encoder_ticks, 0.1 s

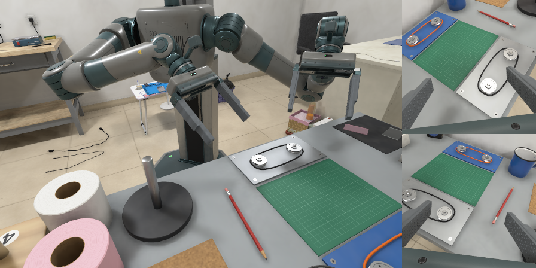R joints 79 -6 -78 104 45 -64 -135, 504 353 121, 32 74 -59, 92 -40 0, 128. L joints -30 47 76 139 -97 91 5, 359 562 120, 75 -4 -65, -5 -100 0, 128. Torso joints 554. Camera 954 470 391, -78 -33 -53, -35 93 -5
2944,1979,1155,3227,2565,1322,514,128,1707,2586,2911,3624,940,3086,2103,128,554

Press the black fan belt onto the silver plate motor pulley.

2944,1980,1155,3228,2564,1322,514,128,1688,2602,2963,3614,977,3124,2114,128,555
